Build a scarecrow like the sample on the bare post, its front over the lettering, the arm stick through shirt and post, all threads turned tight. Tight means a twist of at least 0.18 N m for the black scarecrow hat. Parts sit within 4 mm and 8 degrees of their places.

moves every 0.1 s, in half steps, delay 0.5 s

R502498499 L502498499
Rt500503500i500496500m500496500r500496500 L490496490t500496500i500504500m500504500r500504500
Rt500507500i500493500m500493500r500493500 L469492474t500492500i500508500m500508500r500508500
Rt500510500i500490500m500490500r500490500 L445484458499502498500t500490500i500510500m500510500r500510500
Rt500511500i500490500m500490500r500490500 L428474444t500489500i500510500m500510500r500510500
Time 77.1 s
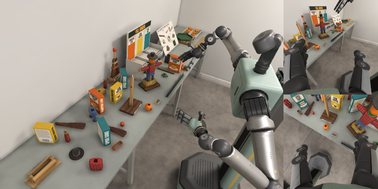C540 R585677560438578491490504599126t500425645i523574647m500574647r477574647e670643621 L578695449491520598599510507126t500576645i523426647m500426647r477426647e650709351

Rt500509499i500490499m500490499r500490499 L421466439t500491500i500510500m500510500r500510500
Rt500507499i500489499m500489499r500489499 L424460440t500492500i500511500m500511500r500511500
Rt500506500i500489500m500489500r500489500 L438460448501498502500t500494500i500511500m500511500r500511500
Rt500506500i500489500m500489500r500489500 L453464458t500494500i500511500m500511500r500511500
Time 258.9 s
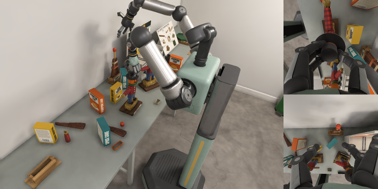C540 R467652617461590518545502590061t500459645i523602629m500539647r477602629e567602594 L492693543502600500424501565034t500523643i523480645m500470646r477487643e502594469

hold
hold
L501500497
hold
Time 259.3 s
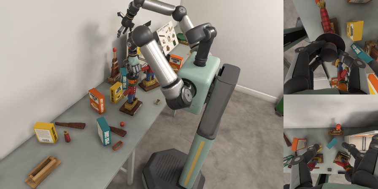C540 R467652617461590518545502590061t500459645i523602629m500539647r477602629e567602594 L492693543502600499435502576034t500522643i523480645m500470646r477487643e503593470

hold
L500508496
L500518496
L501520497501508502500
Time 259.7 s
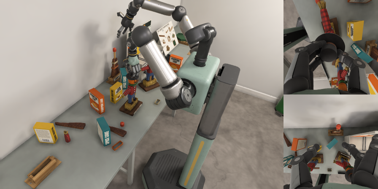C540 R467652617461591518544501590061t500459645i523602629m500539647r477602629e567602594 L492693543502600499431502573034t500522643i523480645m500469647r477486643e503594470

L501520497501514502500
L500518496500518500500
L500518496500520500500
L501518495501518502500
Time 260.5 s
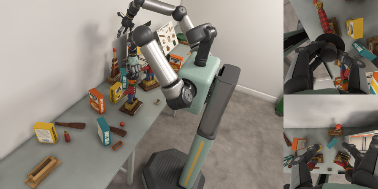C540 R467652617461590518545502590061t500459645i523602629m500539647r477602629e567602594 L492693543502600499439502580034t500521642i523479645m500469646r477486643e503593470

hold
hold
hold
hold
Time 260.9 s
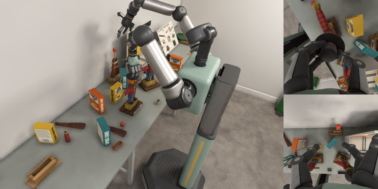C540 R467652617461590518545502590061t500459645i523602629m500539647r477602629e567602594 L492693543502600499444502583034t500521642i523479645m500469646r477486643e504593470

L501498497t500490497i500504499m500511499r500501500
L501496497t500499500i500501500m500501500r500501500
Lt500501500i500499500m500499500r500499500
L501496497
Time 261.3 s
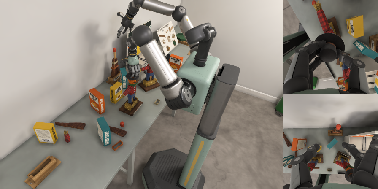C540 R467652617461590518545502590061t500459645i523602629m500539647r477602629e567602594 L492693543503600498442503581034t500521642i523479645m500469646r477485643e503593470

Li500499500m500499500r500498500
Lt500501500i500499500
Lt500504500i500496500m500496500r500495500
Lt500512501i500489500m500492500r500484502
Lt500514501i500485500m500492500r500479502
L502494496i500489501m500495500
L501472497t500506501i500495501m500499500r500492501
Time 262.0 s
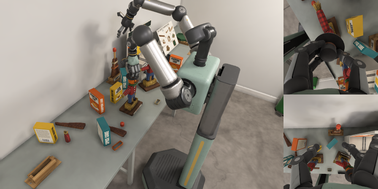C540 R467652617461591518545502590061t500459645i523602629m500539647r477602629e567602594 L492693543502600499442502582039t500523643i523476646m500466647r477483644e503593470

L498448497502498499500t500503501m500501500r500499501
L490444487502484487500i500501500m500502500
L480458477503466473500m500503500
L467478471505452458500m500504500
L461496469506446450500
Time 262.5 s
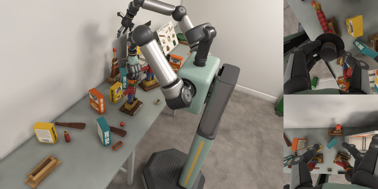C540 R467652617461591518545502590061t500459645i523602629m500539647r477602629e567602594 L492692543502600499443502582059t500535644i523463646m500459647r477464646e504592469

L461506469504446447500
L464510470503446445500
L462516471501446446500
L459522469501448446500
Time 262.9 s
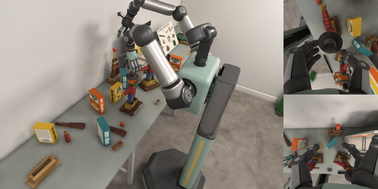C540 R468652617461590518545502590061t500459645i523602629m500539647r477602629e567602594 L489681541516599503430509571059t500537645i523464647m500461647r477464647e497594460

L453528467501448446500
L447532464500448444500
L442538460498448445500
L438542457497446446500
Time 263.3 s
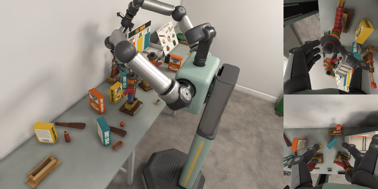C540 R467652617461591518545501590061t500459645i523602629m500539647r477602629e567602594 L481682535549585520417539539057t500538645i523464647m500463647r477464647e479612445

L434548450497444446500
L432552447496446449500
L426558441494444450500
L424558437492442451500
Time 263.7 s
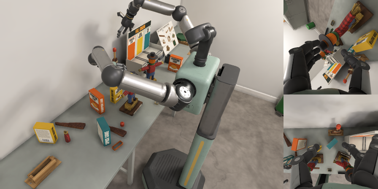C540 R467652617461590518545501590061t500459645i523602629m500539647r477602629e568602594 L470688528567560543430571508056t500538645i523464647m500463647r477464647e469635427

L423560431491442452500e536578426
L424558429492442454500e542566429
L427554429492440454500
L428552428491440452500
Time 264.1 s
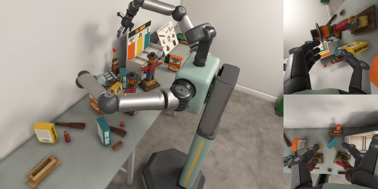C540 R467652616461590518544501590061t500459645i523602629m500539647r477602629e568602594 L452700516561533573471594482056t500538645i523464647m500463647r477464647e471659409

L430548427492442451500
L434544425494442450500
L443542422496442449500
L453540419499444450500
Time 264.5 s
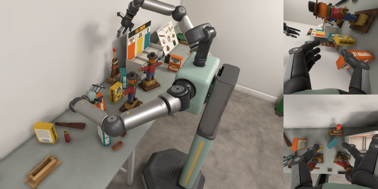C540 R467652616461591518544501590061t500459645i523602629m500539647r477602629e567602594 L434712501533521592516595473056t500538645i523464647m500463647r477464647e480674393

L460540412502446448500e542498457
L466542406505446444500
L478546402509446444500
L490548399512448445500
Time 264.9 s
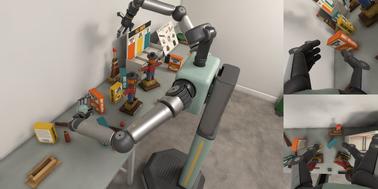C540 R467652616461591518544501590061t500459645i523602629m500539647r477602629e567602594 L420721487503518598555582483056t500538645i523464647m500463647r477464647e491681381

L503550394511452443500
L514550397512454445500
L520544415512462454500
L522538434511472463500
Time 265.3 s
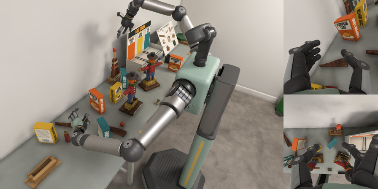C540 R467652616461591518544501590061t500459645i523602629m500539647r477602629e567602594 L410732464468522592586548518056t500538645i523464647m500463647r477464647e501679372

L515522461506484478500
hold
hold
hold
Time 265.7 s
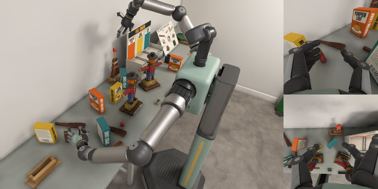C540 R467652616461591518544501590061t500459645i523602629m500539647r477602629e567602594 L411742444451529582587514547056t500538645i523464647m500463647r477464647e506671366

hold
hold
L504498502
L505498504
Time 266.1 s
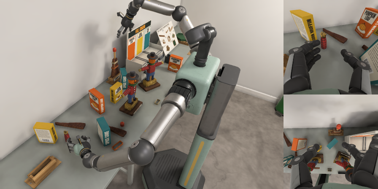C540 R467652616461591518545501590061t500459645i523602629m500539647r477602629e567602594 L413746437447533578583500556056t500538645i523464647m500463647r477464647e507669365

L505496504
hold
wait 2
Lt500501501i500498500r500498500
Lt500509503i500486502m500492502r500485502
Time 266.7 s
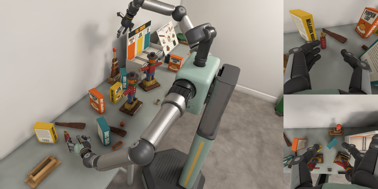C540 R467652616461591518545501590061t500459645i523602629m500539647r477602629e567602594 L413746438447533578583500556056t500538645i523464647m500463647r477464647e507669365

Lt500522503i500466500m500479502r500466500
Lt500531501i500448490m500469501r500450492
Lt500530498i500449482m500472498r500453485
Lt500519497i500465482m500481497r500469486
Lt500511498i500482488r500484490
Lt500507498i500492494r500490492
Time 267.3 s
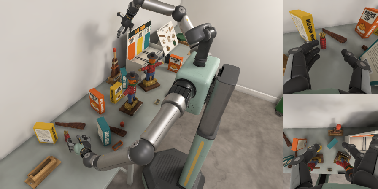C540 R467652616461591518545501590061t500459645i523602629m500539647r477602629e567602594 L413746438447533578583500556071t500545647i523451649m500456649r477451649e507668365

Lt500504499r500493494
L497496502t500499499m500502500
L482488508t500494500m500506500
L470482515t500491500m500509500
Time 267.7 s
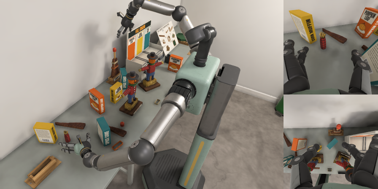C540 R467652616461591518545501590061t500459645i523602629m500539647r477602629e567602594 L413746438447533578583500556126t500573646i523400631m500427647r477404634e507668365

L463482517499498498500t500490499m500510499
L462484518t500490499m500511499
L463488519t500492499m500511499
L466498522t500493500m500511500
